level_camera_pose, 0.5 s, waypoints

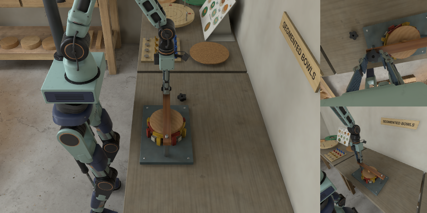R 23 874 1047, 0 100 0, 5 0 -100, 42. Base. Camera 1042, 0 69 72, 100 0 0
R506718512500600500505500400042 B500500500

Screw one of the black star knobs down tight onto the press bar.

R506719512501600500413501451031
